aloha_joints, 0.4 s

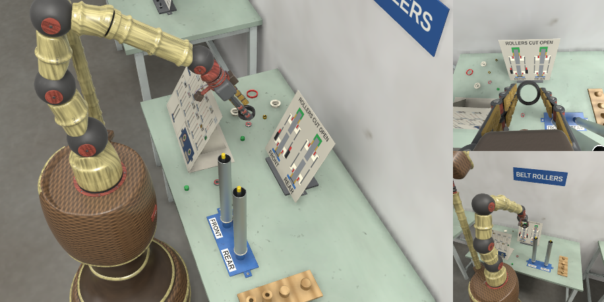R joints -18 -11 14 121 13 27 -22, 510 191 399, 43 25 -87, 50 -86 0, 54. Torso joints 164. Base. Camera 691 -1049 1539, -13 67 -73, 99 16 -3
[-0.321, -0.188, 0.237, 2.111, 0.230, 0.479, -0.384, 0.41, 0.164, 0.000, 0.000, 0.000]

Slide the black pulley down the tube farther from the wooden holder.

[-0.062, -0.282, 0.198, 2.099, 0.412, 0.729, -0.827, 0.31, 0.164, 0.000, 0.000, 0.000]
